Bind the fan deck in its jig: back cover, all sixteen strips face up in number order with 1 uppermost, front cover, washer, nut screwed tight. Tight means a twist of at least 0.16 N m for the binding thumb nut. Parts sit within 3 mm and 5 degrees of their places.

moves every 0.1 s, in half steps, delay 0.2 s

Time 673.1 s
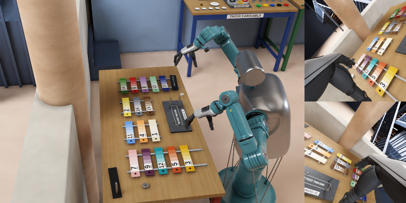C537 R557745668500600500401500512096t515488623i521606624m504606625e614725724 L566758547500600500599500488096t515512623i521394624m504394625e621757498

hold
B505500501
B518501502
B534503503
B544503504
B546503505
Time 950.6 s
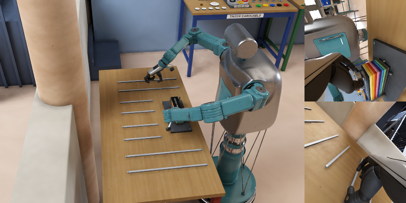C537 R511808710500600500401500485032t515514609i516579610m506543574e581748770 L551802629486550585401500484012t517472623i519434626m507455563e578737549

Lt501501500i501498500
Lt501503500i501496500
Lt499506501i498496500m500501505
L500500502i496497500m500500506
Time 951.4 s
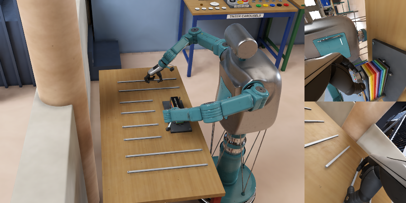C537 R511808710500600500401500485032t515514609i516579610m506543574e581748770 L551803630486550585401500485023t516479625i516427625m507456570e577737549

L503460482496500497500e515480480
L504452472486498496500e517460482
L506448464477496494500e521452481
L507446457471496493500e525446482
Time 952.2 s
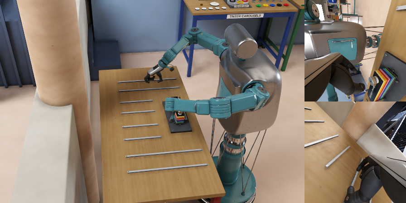C537 R511808710500600500401500485032t515514609i516579610m506543574e581748770 L553785617487572569402502480022t516479624i515427625m507457574e586722542

L500484486490498496500
hold
L500500500498500500500
hold
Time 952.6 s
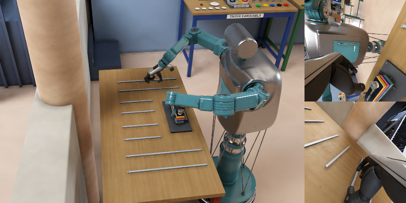C537 R511808710500600500401500485032t515514609i516579610m506543574e581748770 L554781613488578562402502478022t516479624i515427625m507457574e588719541

hold
hold
hold
hold
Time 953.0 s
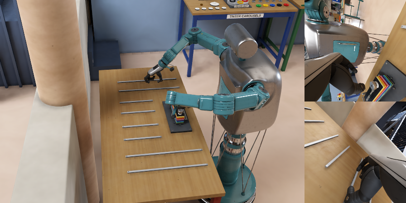C537 R511808710500600500401500485032t515514609i516579610m506543574e581748770 L554781613488578562402502479022t516479624i515427625m507457574e587719541

hold
hold
hold
hold
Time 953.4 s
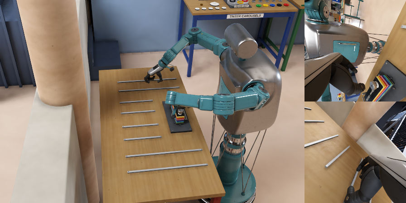C537 R511808710500600500401500485032t515514609i516579610m506543574e581748770 L554781613488578562402502479022t516479624i515427625m507457574e587719541

hold
hold
hold
hold
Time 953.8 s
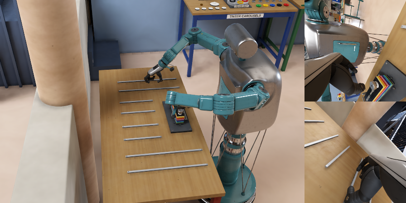C537 R511808710500600500401500485032t515514609i516579610m506543574e581748770 L554782613488578562402502479022t516479624i515427625m507457574e587719541

done
